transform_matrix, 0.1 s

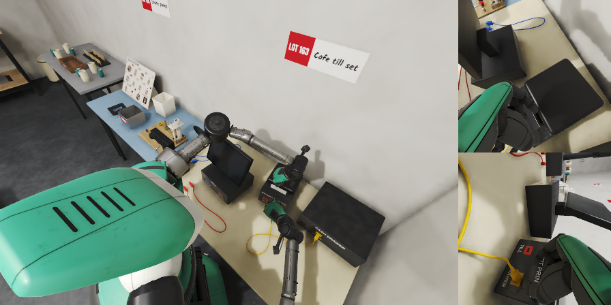R 511 161 85, 58 45 -68, -61 79 1, 16, tips 15 25 124, 15 69 125, 6 44 74, -10 40 66, -22 39 60. L 580 231 180, 43 -14 -89, 55 -75 38, 15, tips 15 -26 124, 15 -68 125, 6 -43 74, -10 -41 66, -22 -39 59. Base. Camera 163 -207 963, 19 65 -74, 96 -26 2
right matrix: -0.545 -0.610 0.576 0.511 -0.414 0.792 0.448 0.161 -0.729 0.005 -0.684 0.085; gripper: 0.016; thumb: 0.015 0.025 0.124; index: 0.015 0.069 0.125; middle: 0.006 0.044 0.074; ring: -0.010 0.040 0.066; little: -0.022 0.039 0.060
left matrix: 0.718 0.545 0.432 0.580 0.650 -0.747 -0.138 0.231 0.248 0.381 -0.891 0.180; gripper: 0.015; thumb: 0.015 -0.026 0.124; index: 0.015 -0.068 0.125; middle: 0.006 -0.043 0.074; ring: -0.010 -0.041 0.066; little: -0.022 -0.039 0.059
base: 0.000 0.000 0.000

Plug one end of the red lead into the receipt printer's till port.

right little: -0.021 0.039 0.060
left matrix: 0.719 0.545 0.432 0.580 0.650 -0.747 -0.138 0.231 0.247 0.380 -0.891 0.179; index: 0.015 -0.067 0.125; middle: 0.006 -0.044 0.074; ring: -0.010 -0.040 0.066; little: -0.021 -0.039 0.059
